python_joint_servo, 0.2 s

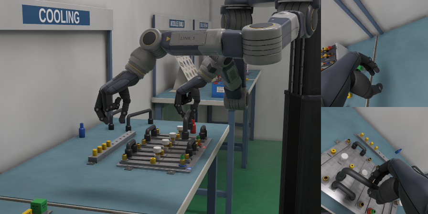R joints -86 3 33 123 -40 -109 58, 328 -57 151, 1 0 -100, 92 -39 0, 12, tips 15 31 124, 24 59 125, 6 58 125, -10 42 58, -22 41 52. L joints 40 78 -90 81 51 -61 48, 622 188 198, 0 0 -100, -100 1 0, 26, tips 15 -26 124, 24 -67 126, 7 -68 126, -9 -40 65, -22 -38 59. Torso joints 671. Base. Camera 788 1361 440, -24 -95 -18, -97 25 0
right.servo_j([-1.495, 0.044, 0.570, 2.140, -0.695, -1.898, 1.004])
right.gripper.move(0.012)
right.move_thumb(0.015, 0.031, 0.124)
right.move_index(0.024, 0.059, 0.125)
right.move_middle(0.006, 0.058, 0.125)
right.move_ring(-0.010, 0.042, 0.058)
right.move_little(-0.022, 0.041, 0.052)
left.servo_j([0.697, 1.366, -1.568, 1.413, 0.897, -1.069, 0.839])
left.gripper.move(0.026)
left.move_thumb(0.015, -0.026, 0.124)
left.move_index(0.024, -0.067, 0.126)
left.move_middle(0.007, -0.068, 0.126)
left.move_ring(-0.009, -0.040, 0.065)
left.move_little(-0.022, -0.038, 0.059)
torso.move(0.671)
base.move(0.000, 0.000, 0.000)

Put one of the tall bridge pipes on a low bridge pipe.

right.servo_j([-1.526, 0.117, 0.525, 1.990, -0.759, -1.909, 1.162])
right.gripper.move(0.000)
right.move_thumb(0.015, 0.039, 0.122)
right.move_index(0.023, 0.056, 0.124)
right.move_middle(0.006, 0.053, 0.123)
right.move_ring(-0.010, 0.042, 0.057)
left.move_thumb(0.015, -0.027, 0.124)
left.move_middle(0.007, -0.068, 0.125)
left.move_little(-0.021, -0.038, 0.059)
